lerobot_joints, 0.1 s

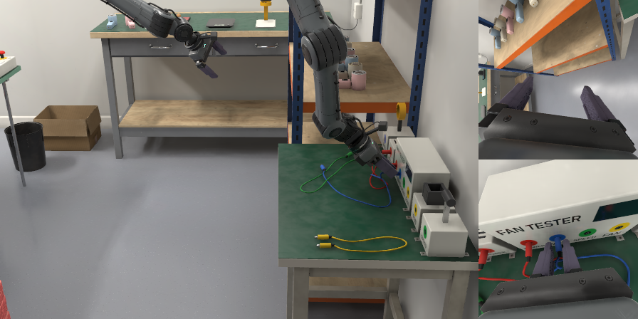R joints -1 43 -63 70 38 -40 -96, 345 -460 55, 56 -47 -68, -64 -77 0, 21. L joints -58 40 -24 130 35 -24 129, 212 270 257, 71 0 -71, -66 -35 -66, 94. Torso joints 708. Base. Camera -935 -1465 833, 53 74 -42, 81 -59 -2
{"right_j1.pos": -1.2, "right_j2.pos": 42.5, "right_j3.pos": -62.9, "right_j4.pos": 70.4, "right_j5.pos": 37.7, "right_j6.pos": -40.1, "right_j7.pos": -95.7, "right_grip.pos": 22, "left_j1.pos": -58.3, "left_j2.pos": 40.0, "left_j3.pos": -23.7, "left_j4.pos": 130.5, "left_j5.pos": 35.2, "left_j6.pos": -24.1, "left_j7.pos": 129.2, "left_grip.pos": 100, "t1.pos": 708.0, "forward.pos": 0.0, "left.pos": 0.0, "turn_left.pos": 0.0}

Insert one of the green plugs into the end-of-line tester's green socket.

{"right_j1.pos": -1.3, "right_j2.pos": 42.6, "right_j3.pos": -62.9, "right_j4.pos": 70.6, "right_j5.pos": 37.7, "right_j6.pos": -40.2, "right_j7.pos": -95.7, "right_grip.pos": 22, "left_j1.pos": -58.3, "left_j2.pos": 40.1, "left_j3.pos": -23.6, "left_j4.pos": 130.5, "left_j5.pos": 35.2, "left_j6.pos": -24.1, "left_j7.pos": 129.2, "left_grip.pos": 100, "t1.pos": 708.0, "forward.pos": 0.0, "left.pos": 0.0, "turn_left.pos": 0.0}
